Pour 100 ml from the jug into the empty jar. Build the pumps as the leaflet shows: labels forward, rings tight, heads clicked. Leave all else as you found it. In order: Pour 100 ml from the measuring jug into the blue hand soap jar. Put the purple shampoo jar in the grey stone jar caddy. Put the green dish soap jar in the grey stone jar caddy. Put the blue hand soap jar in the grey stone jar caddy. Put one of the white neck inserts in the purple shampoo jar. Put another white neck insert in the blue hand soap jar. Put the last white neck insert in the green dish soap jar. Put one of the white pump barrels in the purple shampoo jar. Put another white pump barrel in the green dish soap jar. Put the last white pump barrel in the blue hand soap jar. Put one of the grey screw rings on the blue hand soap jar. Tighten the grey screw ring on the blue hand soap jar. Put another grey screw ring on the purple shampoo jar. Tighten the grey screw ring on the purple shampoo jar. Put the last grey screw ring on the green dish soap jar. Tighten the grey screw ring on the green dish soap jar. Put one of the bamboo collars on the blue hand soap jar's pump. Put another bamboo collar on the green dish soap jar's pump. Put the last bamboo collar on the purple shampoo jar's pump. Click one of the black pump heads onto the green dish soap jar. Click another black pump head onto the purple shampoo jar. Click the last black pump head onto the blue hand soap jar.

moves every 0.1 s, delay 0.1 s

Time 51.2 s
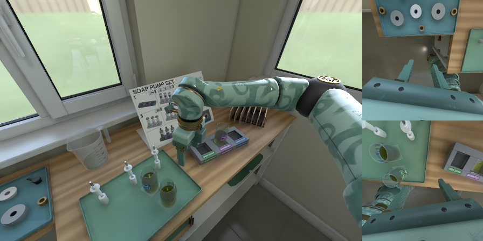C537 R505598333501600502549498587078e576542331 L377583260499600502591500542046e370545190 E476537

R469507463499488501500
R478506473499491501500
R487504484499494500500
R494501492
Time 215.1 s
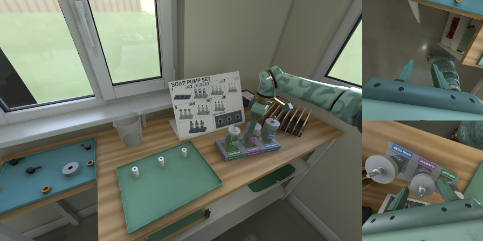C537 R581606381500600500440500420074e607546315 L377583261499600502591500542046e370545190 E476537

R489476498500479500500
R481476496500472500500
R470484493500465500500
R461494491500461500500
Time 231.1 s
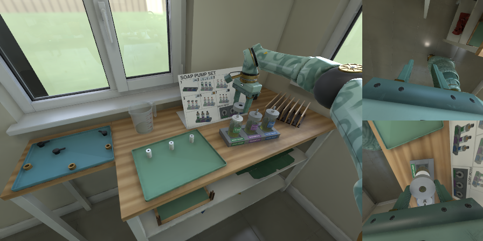C537 R567592397500600500464500593058e585534327 L377584261499600502591500542046e370545190 E476537

hold
hold
hold
hold
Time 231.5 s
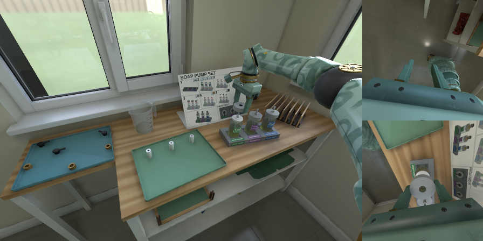C537 R567592397500600500464500593058e585534327 L377583261499600502591500542046e370545190 E476537

hold
hold
hold
R501502500
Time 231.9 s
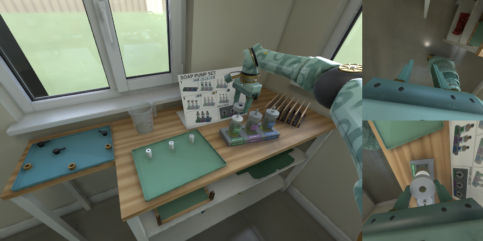C537 R567592397500600500464500593058e585534327 L377583261499600502591500542046e370545190 E476537

R501503500500501500500
R501502500
hold
hold
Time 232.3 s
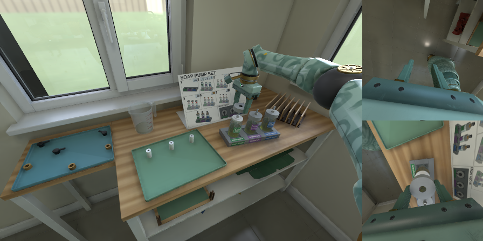C537 R568593397500600500465500594058e585535328 L377583261499600502591500542046e370545190 E476537

hold
hold
hold
hold
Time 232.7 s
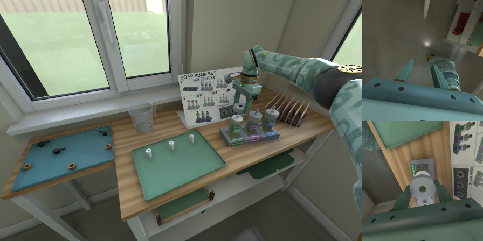C537 R568593397500600500465500594058e585535328 L377583261499600502591500542046e370545190 E476537

hold
hold
hold
hold
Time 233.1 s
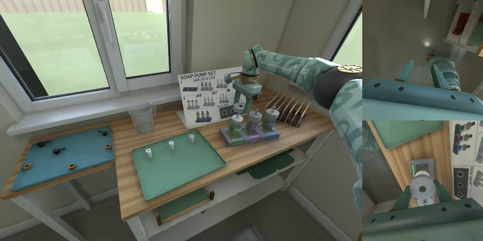C537 R568593397500600500465500594058e585535328 L377583261499600502591500542046e370545190 E476537

hold
hold
hold
hold
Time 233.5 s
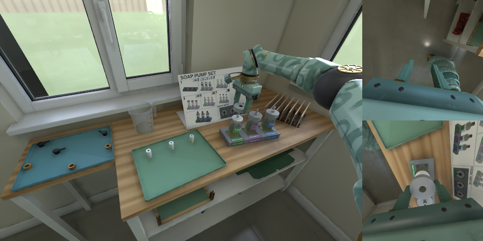C537 R568593397500600500465500594058e585535328 L377583261499600502591500542046e370545190 E476537

hold
R500504499501500500500
R500510499
R501517499
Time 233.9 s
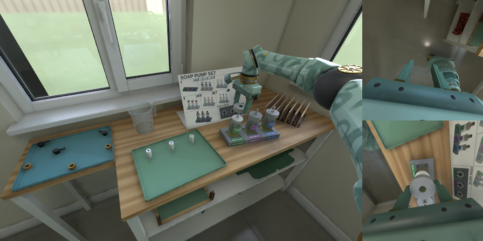C537 R568593397500600501465500594058e586535327 L377584261499600502591500542046e370545190 E476537

R501521500
R500518500
R500514499
R500511499
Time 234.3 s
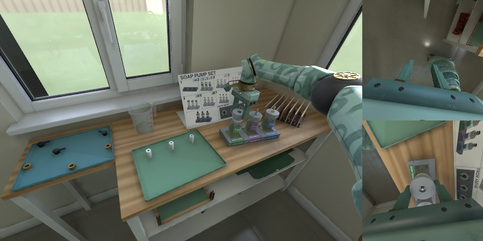C537 R568601397500600501465499594058e586539328 L377583261499600502591500542046e370545190 E476537

R500509500
R500507500
R500505500
R500502499
